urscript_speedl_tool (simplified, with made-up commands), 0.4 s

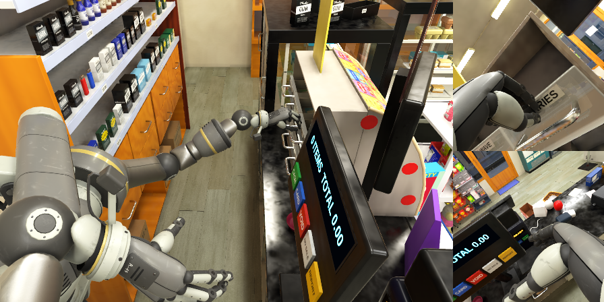R -43 368 272, 48 52 71, 64 34 -68, 81, tips 13 -10 103, 18 89 104, 3 90 105, -11 90 102, -24 88 86. L 238 617 968, 76 64 8, -64 77 -6, 3, tips 13 -29 105, 20 -45 105, 5 -46 105, -8 -34 55, -18 -33 50. Camera 1755, -1 59 80, 100 2 0

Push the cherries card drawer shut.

right: speedl(in_tool([0.000, 0.000, 0.000, 0.00, 0.00, 0.00]), a=5)
right: rq_move(0)
right: set_thumb([0.000, 0.000, 0.000])
right: set_index([0.000, 0.000, 0.000])
right: set_middle([0.000, 0.000, 0.000])
right: set_ring([0.000, 0.000, 0.000])
right: set_little([0.000, 0.000, 0.000])
left: speedl(in_tool([-0.004, 0.017, -0.048, -0.10, 0.00, -0.01]), a=5)
left: rq_move(187)
left: set_thumb([-0.001, 0.013, 0.001])
left: set_index([0.001, -0.023, -0.001])
left: set_middle([0.002, -0.020, -0.001])
left: set_ring([0.000, 0.000, 0.000])
left: set_little([0.000, 0.000, 0.000])
